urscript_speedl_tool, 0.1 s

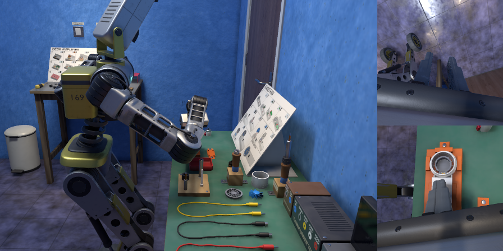R 20 501 1310, -13 80 58, 97 -1 23, 0. L -485 457 1701, 0 100 0, 58 0 82, 27. Base. Camera 570, 1 33 94, 100 -2 0

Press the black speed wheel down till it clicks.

speedl(in_tool([-0.023, -0.003, 0.026, 0.00, -0.09, -0.01]), a=5) # right
rq_move(255) # right
speedl(in_tool([0.000, 0.000, 0.000, 0.00, 0.00, 0.00]), a=5) # left
rq_move(193) # left
set_base([0.000, 0.000, 0.00])
